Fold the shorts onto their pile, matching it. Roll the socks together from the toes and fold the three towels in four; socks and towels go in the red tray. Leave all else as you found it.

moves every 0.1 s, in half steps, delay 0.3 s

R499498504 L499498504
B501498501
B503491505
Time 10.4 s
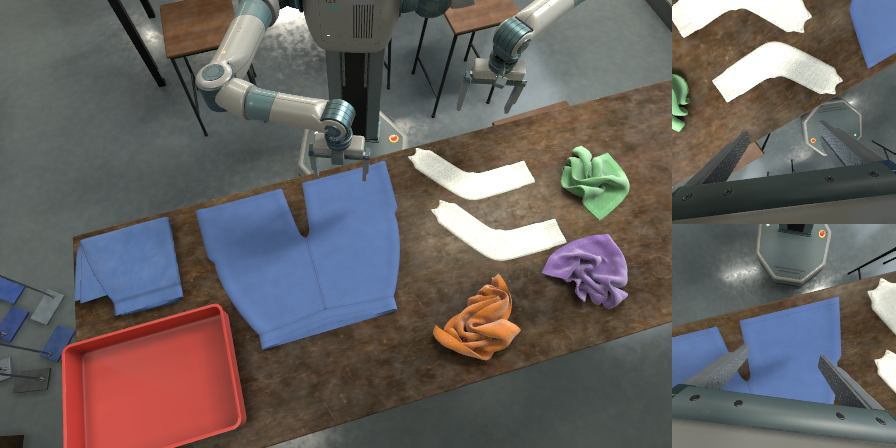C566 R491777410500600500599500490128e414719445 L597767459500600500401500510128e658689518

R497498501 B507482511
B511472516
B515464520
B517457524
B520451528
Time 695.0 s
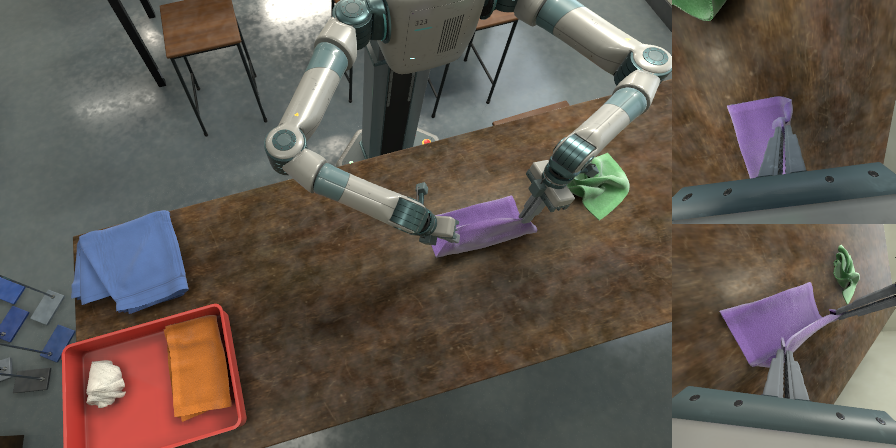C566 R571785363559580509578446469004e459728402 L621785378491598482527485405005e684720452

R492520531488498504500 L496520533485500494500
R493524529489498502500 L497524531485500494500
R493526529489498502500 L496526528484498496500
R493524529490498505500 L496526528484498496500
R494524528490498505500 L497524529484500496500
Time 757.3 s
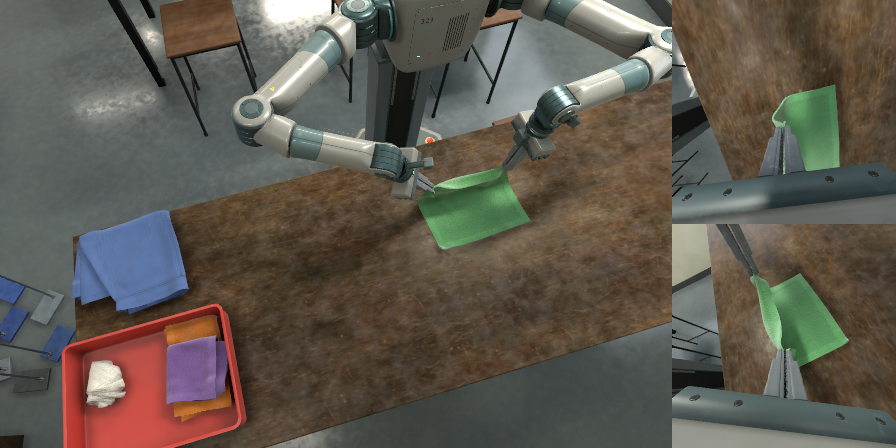C566 R556780400554583516481530407002e439719417 L614780417487599497528501404004e696716462

R522508466506502507500 L520508471510500502500
R521512467507502505500 L519514467512500502500
R521514467507502505500 L522516466512500502500
R519514467506500507500 L521514467509498504500
R514508480 L514508480506498502500
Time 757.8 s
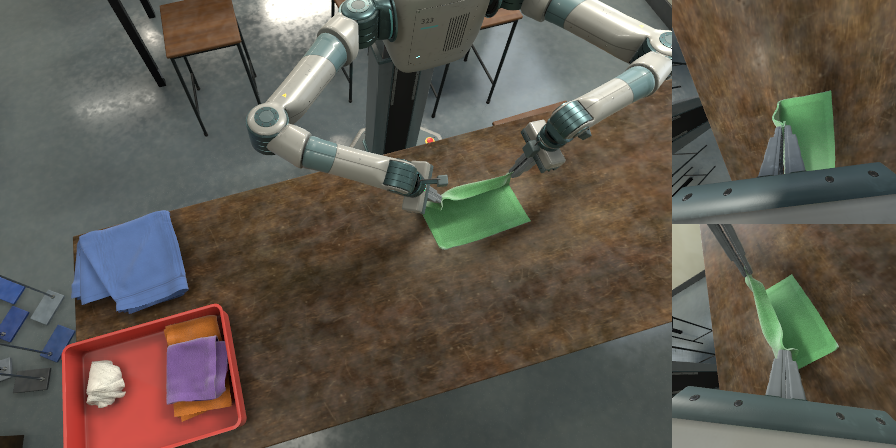C566 R561781391550584521479535409000e449719411 L618781411484599505529510405004e695717461

R507502492501500503500
hold
hold
hold
hold
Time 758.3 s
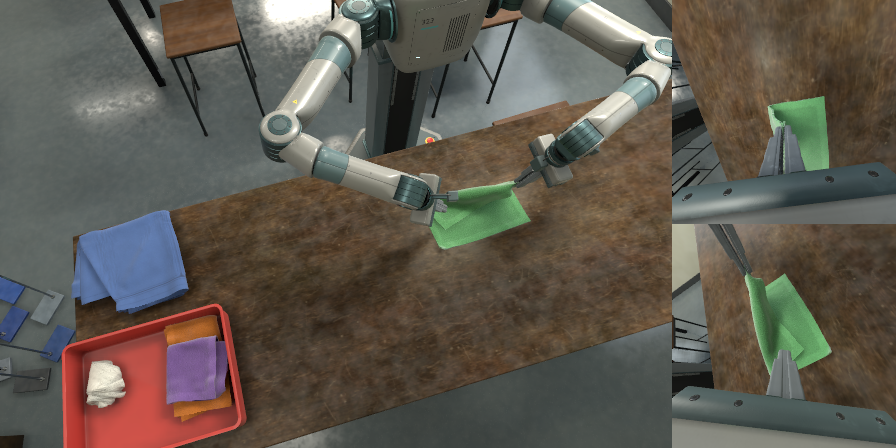C566 R565784386547585524478538410000e456720407 L621784405482598511530516406004e693720459

hold
hold
hold
R506500502500510511508 L505508491498500499500
R510502502501520520513 L512518479496498499500
R515502501501528526500 L518526470497498497500
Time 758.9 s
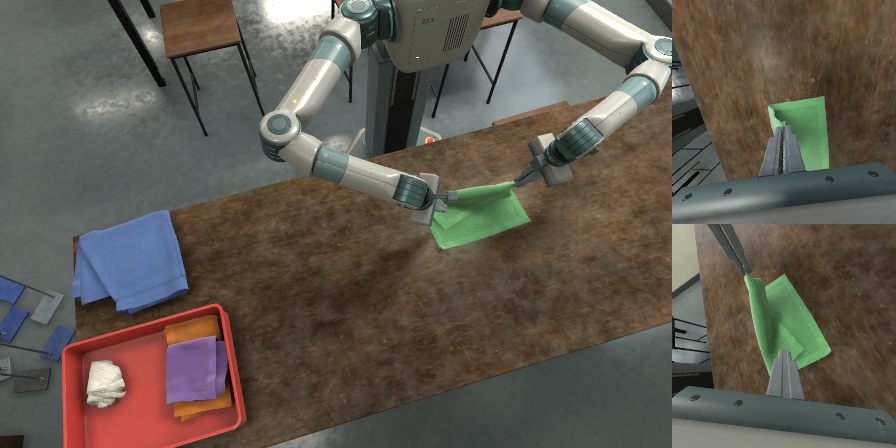C566 R564784385547585524478537410000e456720407 L621784406483598511530516406004e693720459

R515504499500530528507 L520528469497498497500
R513504501499530530500 L518528470495498496500
R512504502499530530505 L517528472495496496500
R516508504498528527500 L514528475493498497500
R518514505497528525506 L512532479491498496500
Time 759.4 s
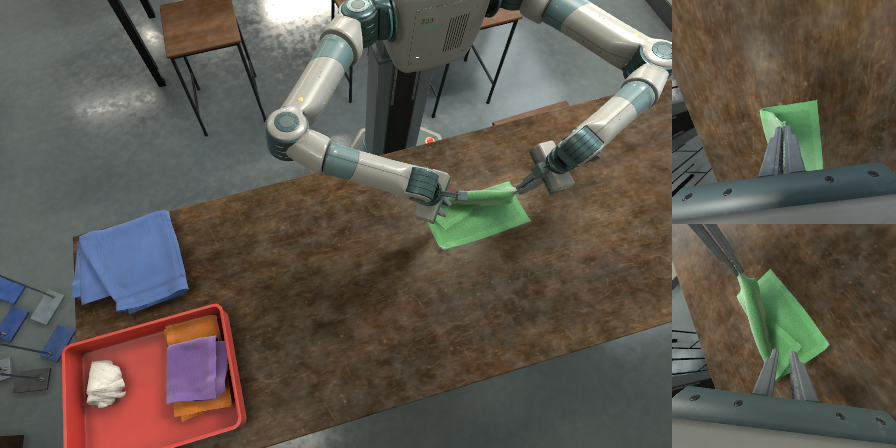C566 R566784385538591518460534415020e462715404 L624788401484598509531514406004e692722457

R517520506495528524500 L510534480489500496500
R517522506496530522505 L510534480490500494500
R518520509496530522500 L507534481490500494500
R516522508494528521500 L506534483489500496500
R514522508494524521500e566482489 L504532491
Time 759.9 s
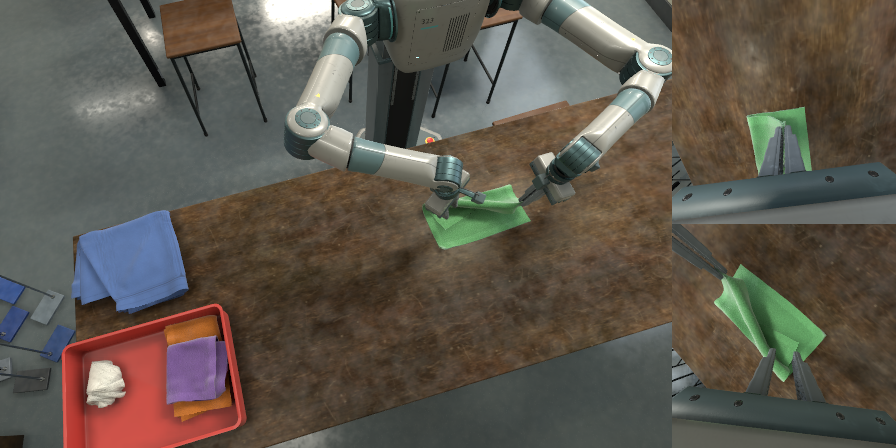C566 R570787386521597510436522426031e474708401 L627795395487599503533508406004e692725457

R513524505493522519504 L503530499
R511524504494520517500 L499530504
R509524505492518514500 L499528504
R505516504495512509500 L499518502
L499508502
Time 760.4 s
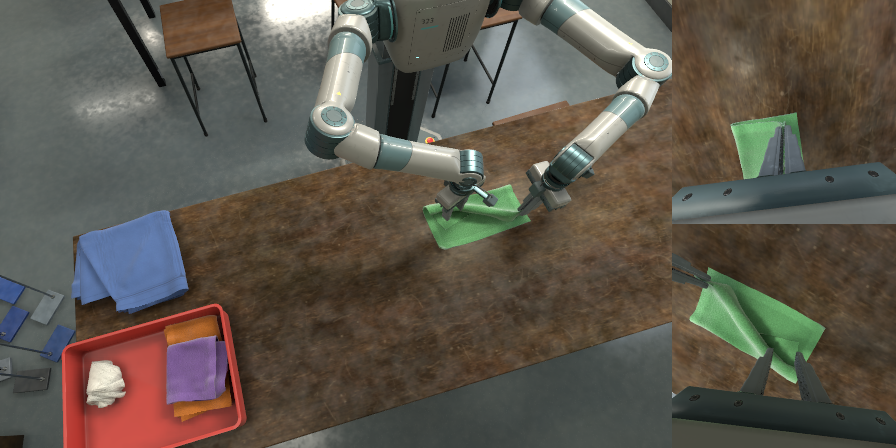C566 R573792387508600504421508440040e488704398 L628802391490599498533501405004e691729457

R499500502
hold
hold
hold
hold
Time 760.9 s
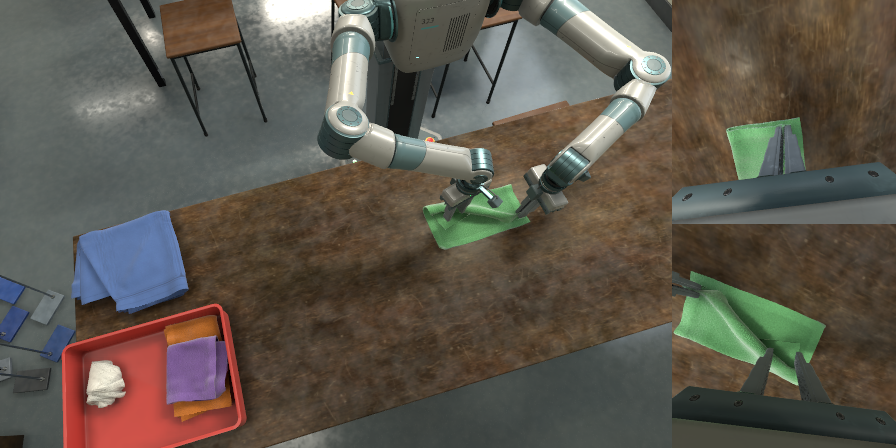C566 R575796387500600500414500448040e494703397 L628807392489599497533501405004e691731457

L497498501
R497500501
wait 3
R500516496500498500497 L499500502
R502534488500496500494 L499502502
R503548482 L497504501
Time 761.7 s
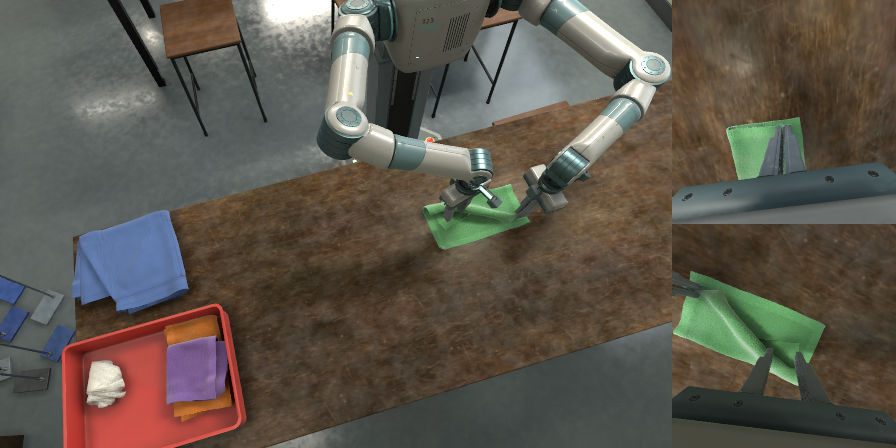C566 R575797387500600500415500448040e494703397 L628807392490599497533501405004e691731457

R503546482500496500500 L498504499
R500534494500496500500 L499504502
R496518505 L499504502
R495508513
R492506514 L499504502
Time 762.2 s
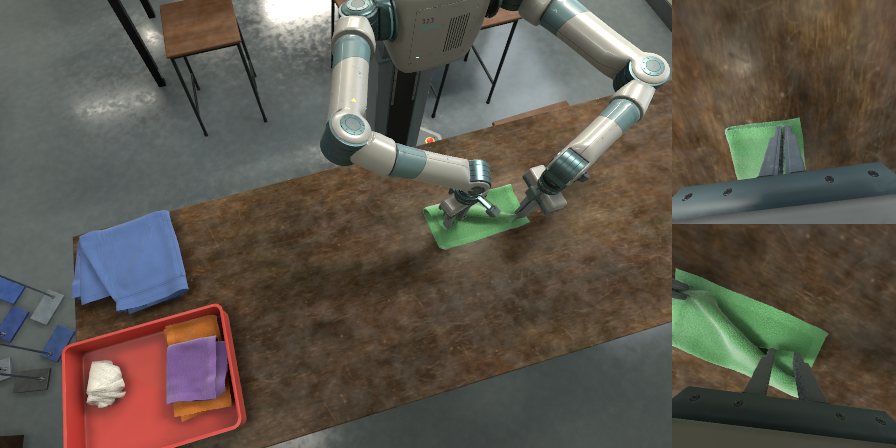C566 R575805384500600500416500446034e496708396 L628808391489599498533501405004e691732457

R494510510 L499506502
R495514507 L499508502
L499508502
hold
R497506503
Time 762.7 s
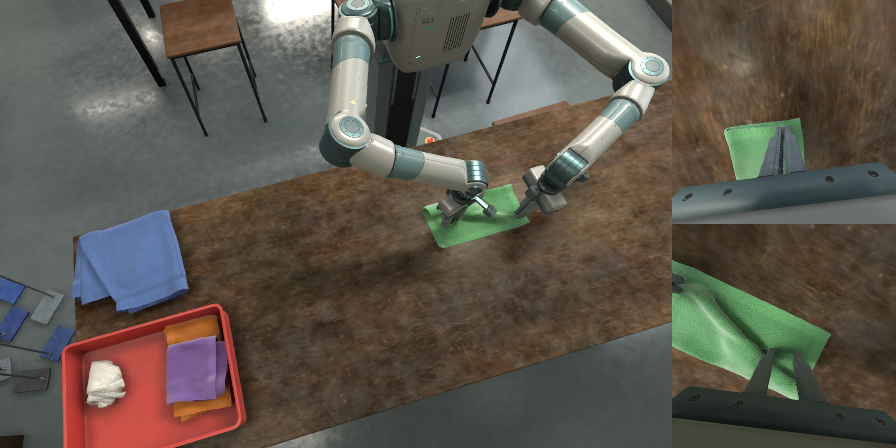C566 R574807386500600500416500445034e495710396 L628808391489599497533501405004e691732457

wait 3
R496504500499500502495
R494504500499500502490
R492504499
R491504496499500502494
R489504496
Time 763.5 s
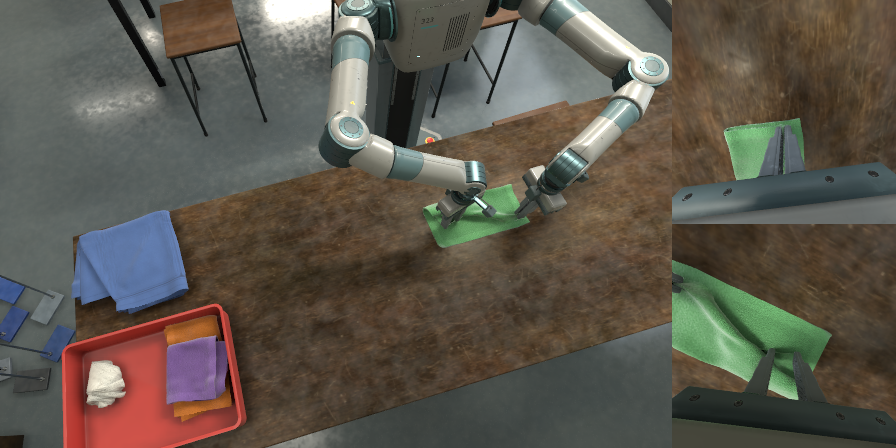C566 R574808386501600500416500445029e495711396 L628808391489599497533501405004e691732457

R489502496499500502495
R489502496
R489502496499500502494
R487502495
R487502495499500502495
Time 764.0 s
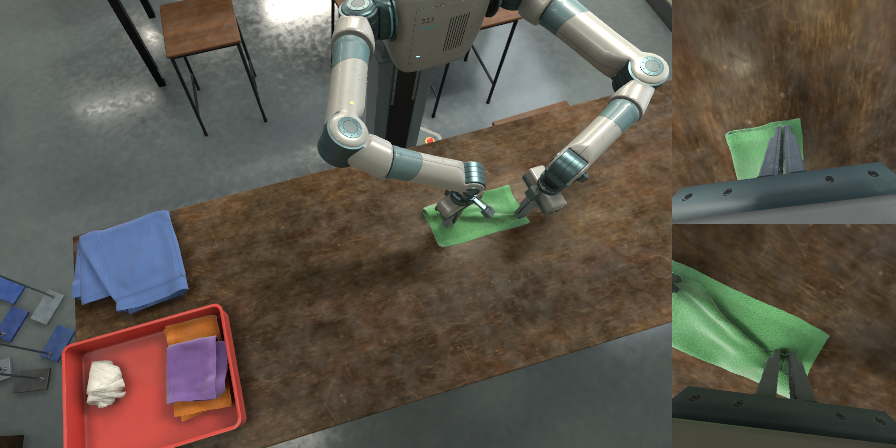C566 R573808385500600500416500446015e494711396 L628808391489599497533501405004e691732457

R489502496499498502495
hold
R490502498
hold
hold
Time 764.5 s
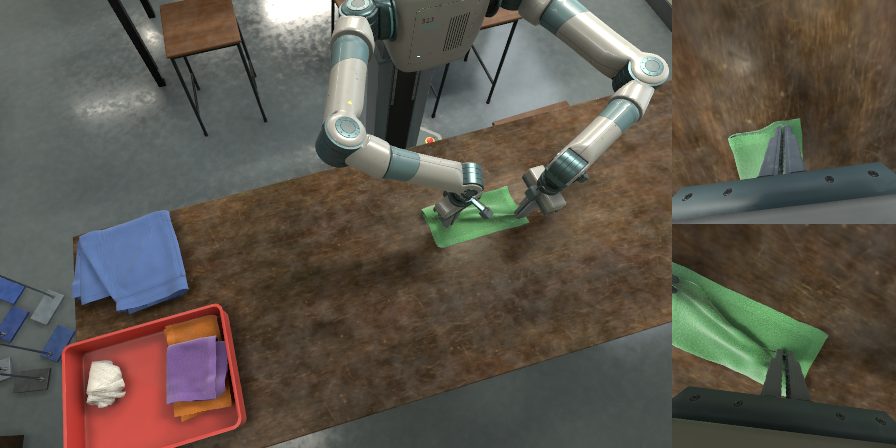C566 R572808385501600500416501446007e493711396 L627808391489599497533501405004e691732457

hold
R494494498
R496486499
R497478497
R499476497499500502500
R498476493499502502500
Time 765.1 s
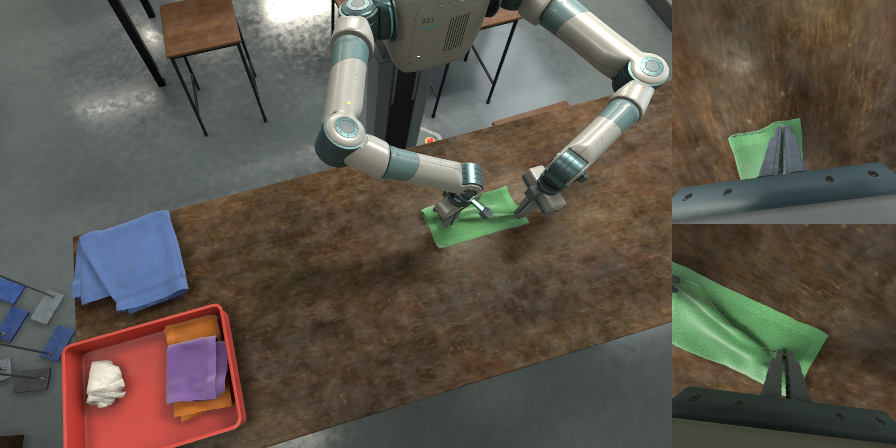C566 R572807384501600500416501445007e492711396 L627808391489599497533501405004e691732457

R498478489499504502500e508486501
R499480487499506502500e508486501
R499480485
R499478485499506502500
R499480485
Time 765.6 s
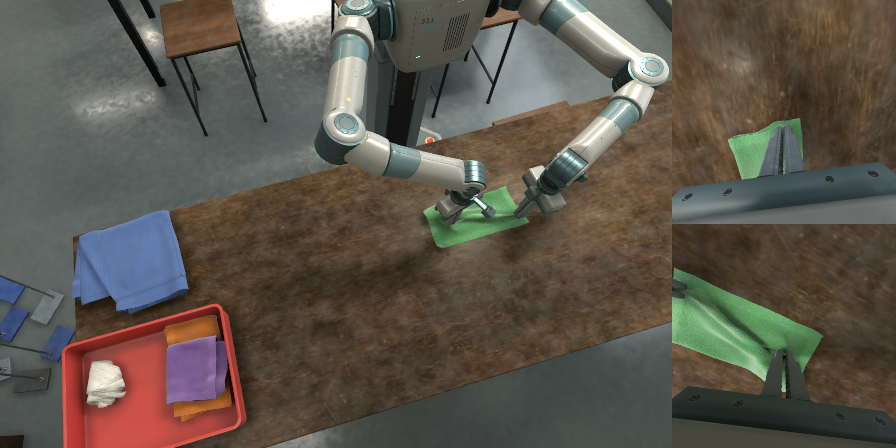C566 R573803383501600500415501447007e492708397 L627808391489599497533501405004e691732457

R498484489
hold
hold
hold
hold
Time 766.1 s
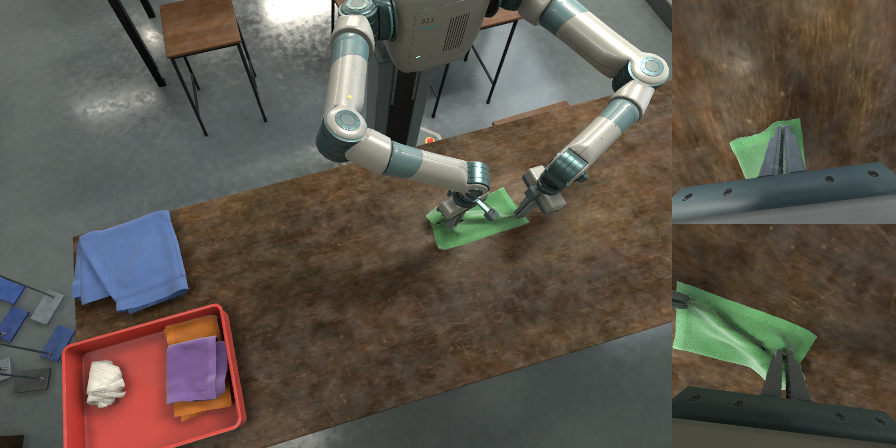C566 R573799380500600500414500449007e493706397 L627808391489599497533501405004e691732457

hold
hold
R497498501
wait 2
R496498499
hold
R495496496
R493496495
R492496493
R492496493
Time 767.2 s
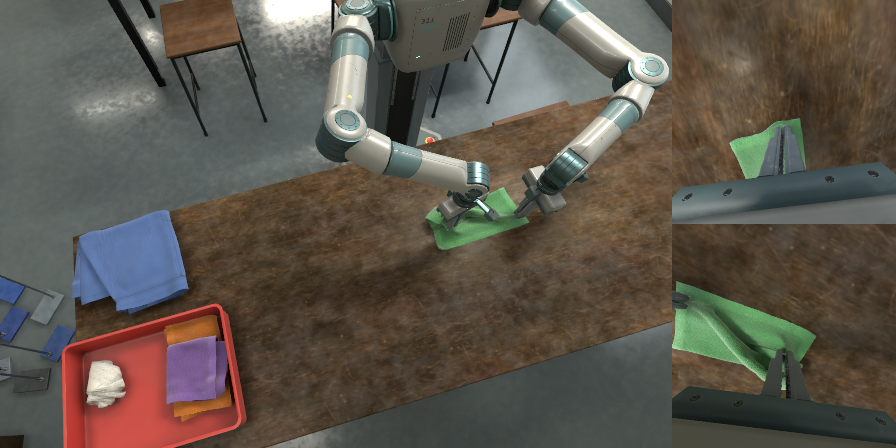C566 R573799379500600500414500449007e493706397 L627808391489599497533501405004e691732457

R492496493
R490494492
R490494492
R490494492
R490496492499502502500
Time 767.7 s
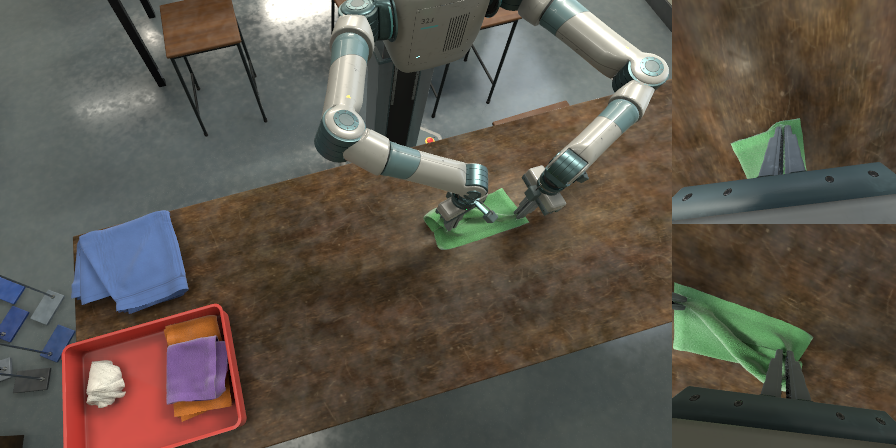C566 R572799378500600500414500449007e492706397 L627808391489599497533501405004e691732457

R488496491
R488496491
R488496491
R490496494
hold
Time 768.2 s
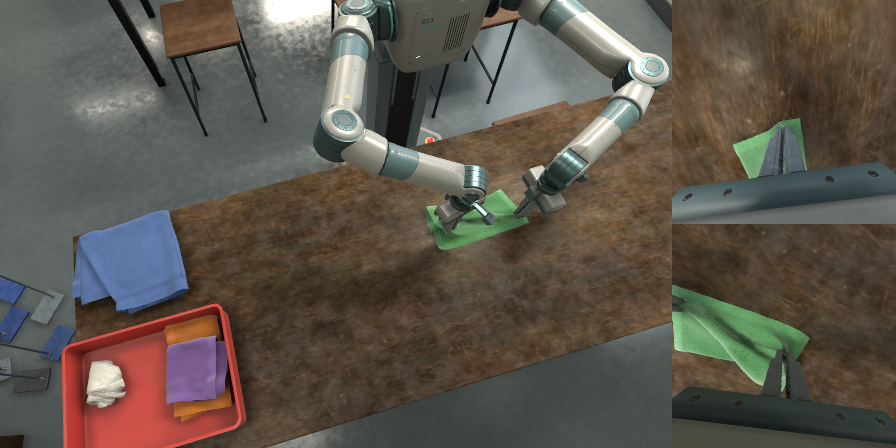C566 R571798376501600500414501450007e491706397 L627808391489599497533501405004e691732457

hold
R497506507 L505496504
R502514516 L505486504
R506520524 L505476504
R510520525 L502468505
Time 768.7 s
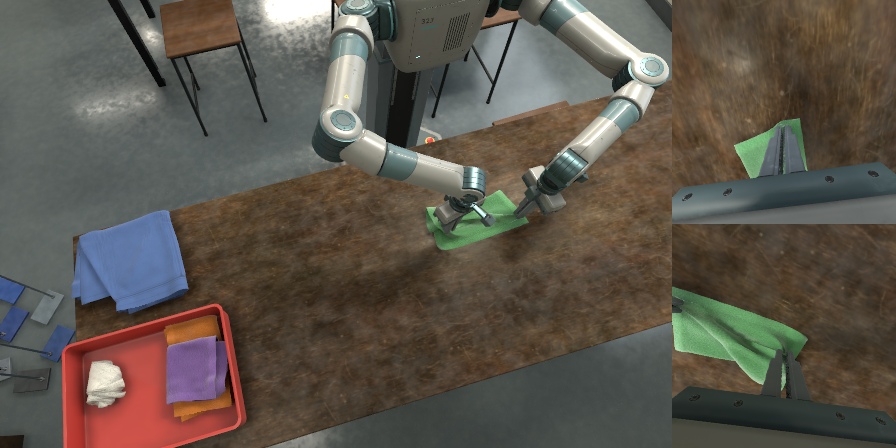C566 R570798376501600500414501450007e491706397 L627808391489599497533501405004e691732457

R508518523 L496466516
R505516519 L490468526
R502514516 L486470535
R501514515 L486472537
R499514515 L483472538e507478505
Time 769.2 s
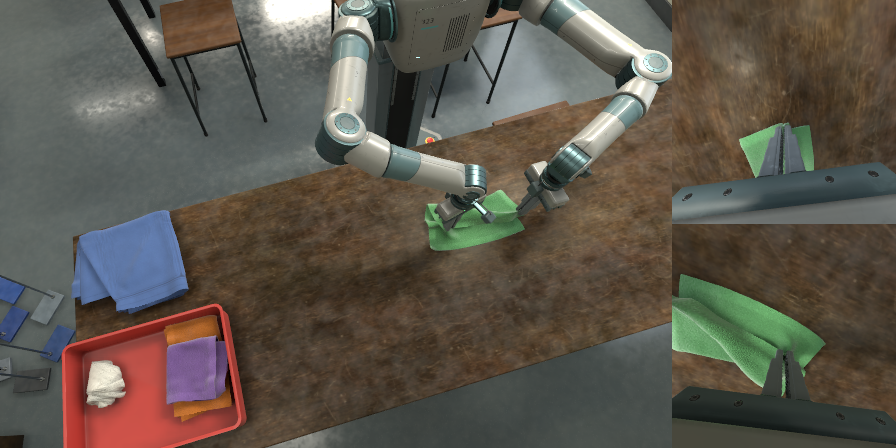C566 R572803380500600500413500450006e493708397 L627803393489599497533501405004e692730457

R499512515500500500503e504504500 L484472537e502480505
Re503504499 L486480537
R500500506500500500509 L486492537
R499500504 L487502538
R497498501500500500509 L486504535
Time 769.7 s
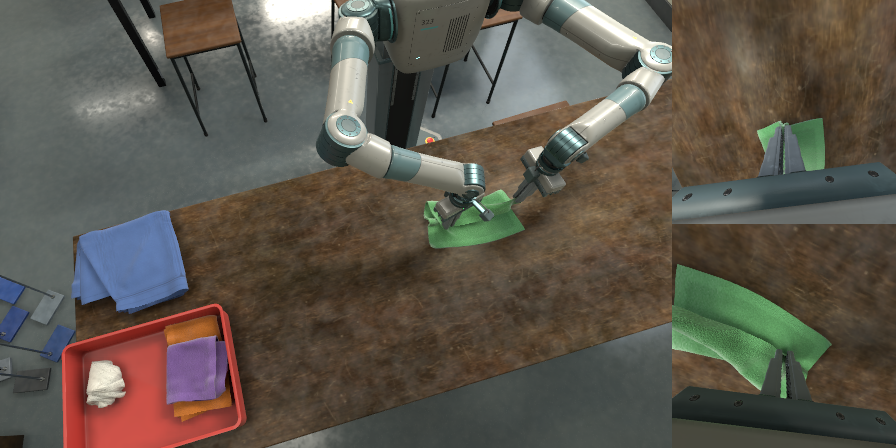C566 R572806383500600500414500450009e493710397 L624797401490599497533501405004e694725459

L488504536
R497494501500500500503 L486502535500500500511
R499484502 L491500529
R499470502500500500503 L495496518500500500516
R497462501 L498492510
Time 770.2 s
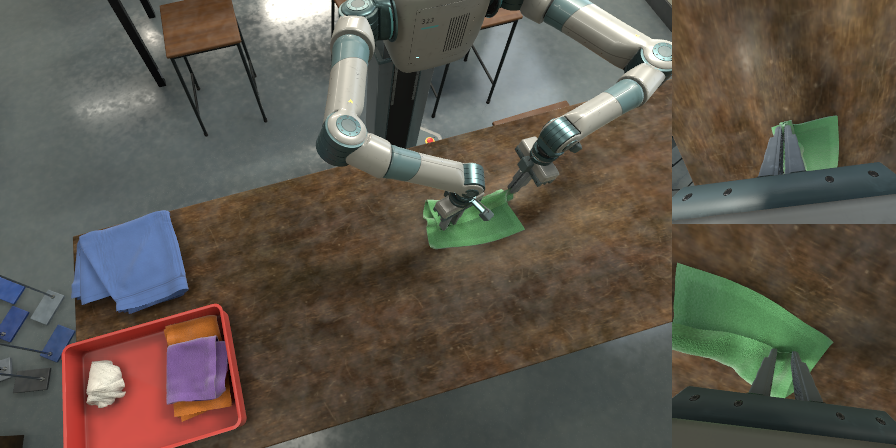C566 R572806383500600500414500450026e493709397 L621797408490599497533501406004e696725461

R497460501501498498500 L497490507
R496466499501486498500 L497486501501500498500
R493472495499472497505 L500484494501500498505
R492476493499464497500 L503480486
R492476493500460496500 L504478484499500497503
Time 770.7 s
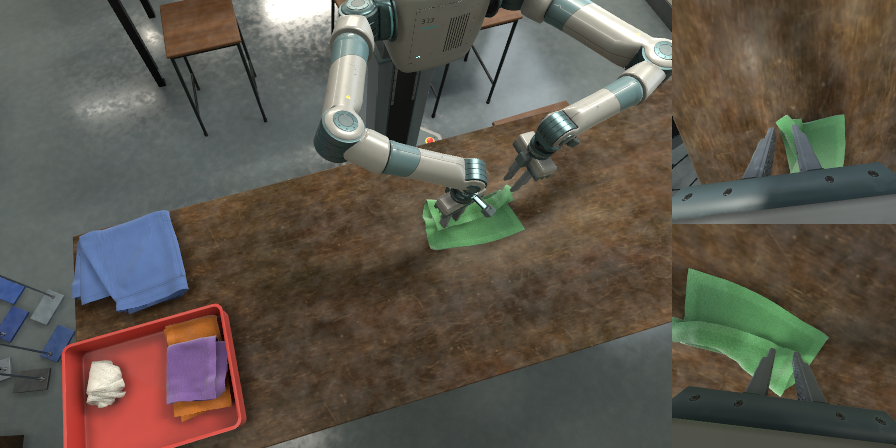C566 R572800383500600500414500449032e492706397 L620796412490599497533501405031e697725462

R492476493501460496500 L503478486499502497500
R492476493500460496505e490494503 L503478486501502496503
R492476493499460497500 L503480486
R492476493499460497500 L503480486501500498503
R492476493501462498500 L505480487499502497500
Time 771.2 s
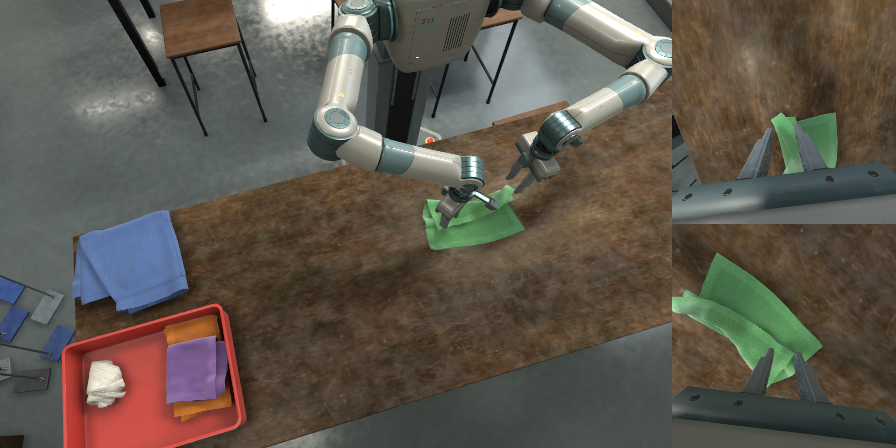C566 R570794381503600501432502427042e488705398 L621792409491600497532500405042e696722461

R492478493501462498500 L506480485
R495486492499462497500 L505488482
R495498492499460497503 L505500481
R495506490499460497500 L506508479
R496508488499462497500 L506510479
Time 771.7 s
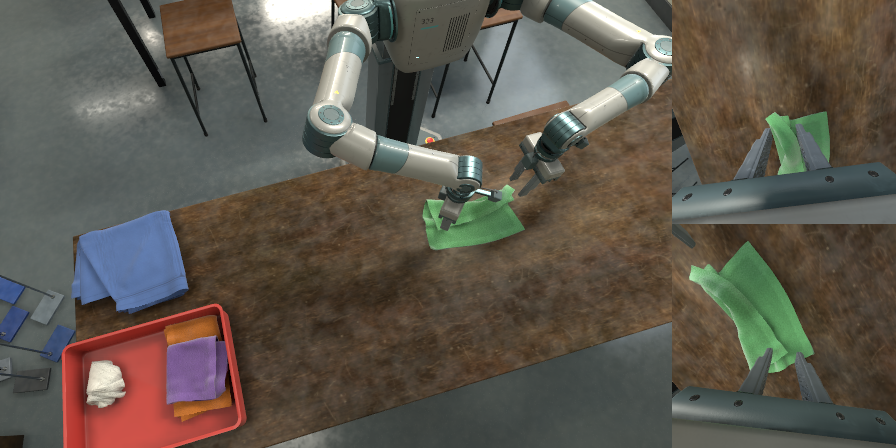C566 R569789379504600501458503409042e485703399 L622788405493600498531500405045e694720459

R496508488496462499500 L507510477
R495508490496462499500 L506510479
R495508490496462499500 L506510479
R495508490498462499500 L506510479
R497508490498462499500 L507510477
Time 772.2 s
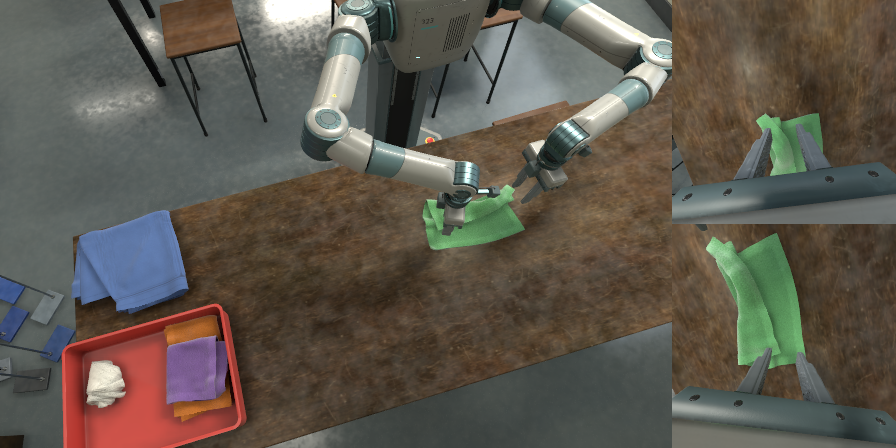C566 R568791376506600501487502401045e484706399 L624790399493600498531500405045e692721458

R497506490498462499500e505508498 L507510477
R497506490499462497500 L507510477
R495506490499464497500 L505508481
R496504494498474499500 L504506489
hold
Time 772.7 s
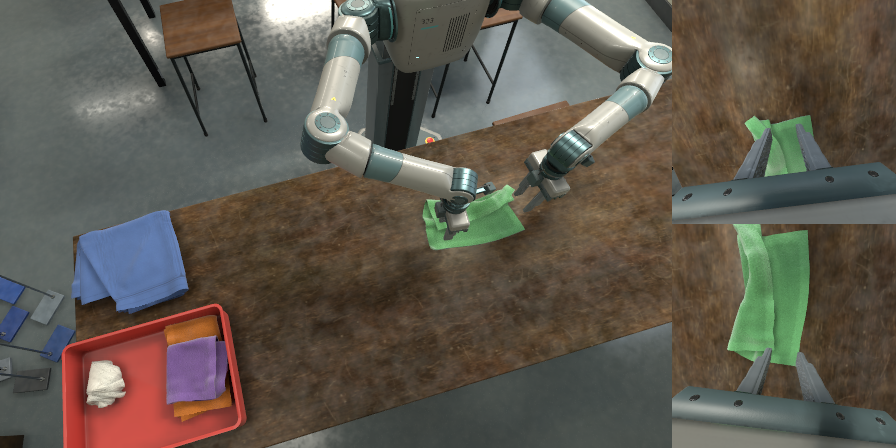C566 R567793373506600502517501402045e483709398 L625793394493600498531500405045e690722456

L502498501
R501498503
hold
R499502502500502500497 L498502499
R489518500500508500500 L494518489501494498500
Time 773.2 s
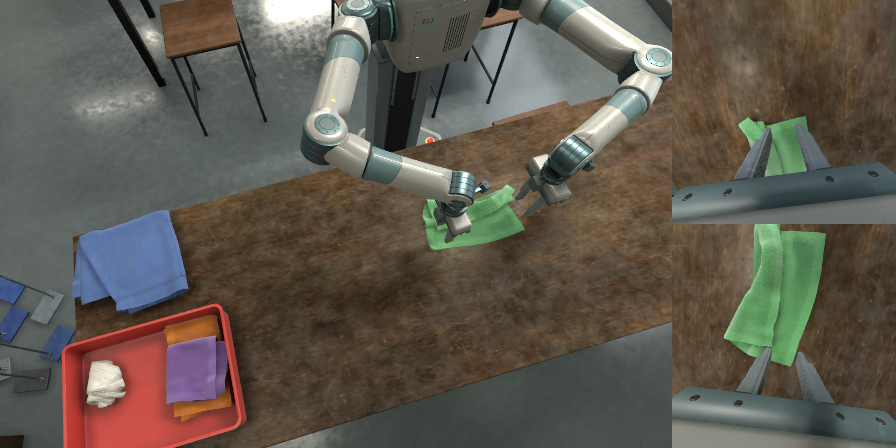C566 R566794372506600502532500405045e483710398 L626794392493600498531500405045e689723455

R479536498499516502500 L485536479501488498500
R471550497499520502500 L479550471501484496500
R472552496499522502500 L479552471501484498500
R479542498 L486542480
R491530501499508502497 L495528492
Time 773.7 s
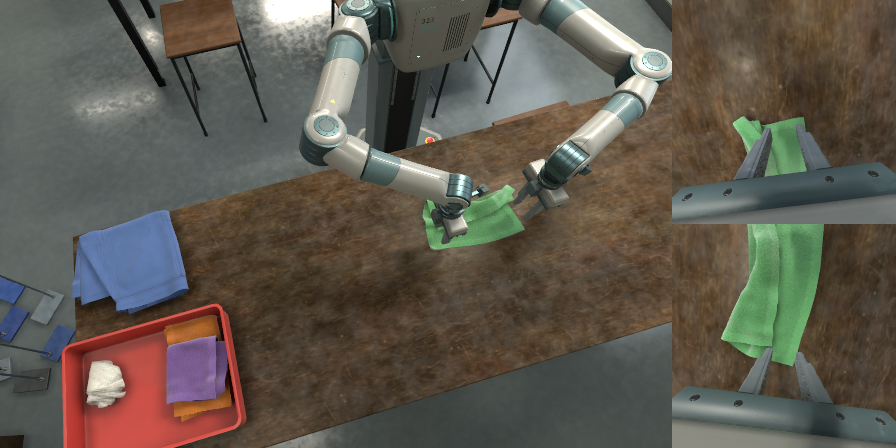C566 R564798371506600501526500403042e482711398 L625798389494600498535500406045e687725453

R499520504500502500497 L498522499498498499500
R500520504 L501520503
R499520502 L499520502
R499520502 L499518502
L499512502
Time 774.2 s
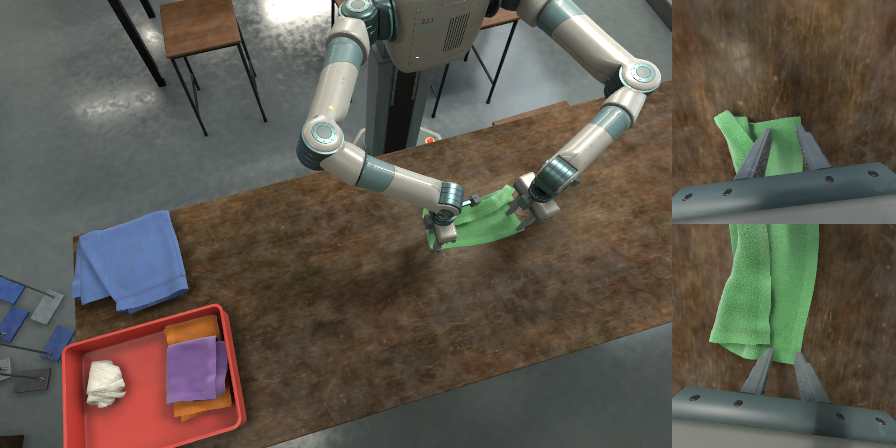C566 R561807371505600501517500402039e480716398 L622807385495600498541500409045e682730450

L501506503
hold
hold
R499506502500500500494 L501506503500500500492
R499506502500500500490 L501506503500500500490
